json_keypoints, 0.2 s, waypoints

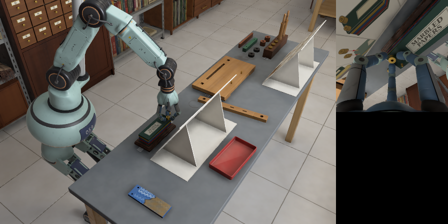R 438 57 75, 1 0 -100, -100 10 -1, 25, tips 0 -20 146, 18 10 146, -18 10 146. Base. Camera 812 -952 1004, -27 72 -64, 94 34 -1
{"arm": {"points": [436.7, 56.6, 195.2, 460.1, 54.7, 75.4, 415.3, 59.0, 75.0], "thumb": [0.0, -20.5, 146.0], "index": [18.1, 10.1, 146.4], "middle": [-17.7, 10.2, 146.1]}, "base": [0.0, 0.0, 0.000]}

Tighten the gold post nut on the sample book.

{"arm": {"points": [436.2, 56.5, 194.6, 456.1, 55.8, 74.8, 418.4, 57.8, 74.4], "thumb": [0.0, -16.5, 146.0], "index": [14.1, 8.1, 146.4], "middle": [-14.7, 8.2, 146.1]}, "base": [-0.7, -0.3, 0.000]}
